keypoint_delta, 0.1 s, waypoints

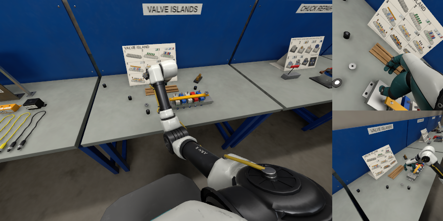R -31 440 561, 0 100 0, -31 0 95, 40, tips 15 19 125, 24 74 125, 6 74 125, -10 40 66, -22 39 60. Base. Head -23 46. Camera 571, 1 74 67, 100 -2 0

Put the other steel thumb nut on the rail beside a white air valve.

R453502495511501510487500488t500499499i500500500m500500500r500500500l500500500 B500500500
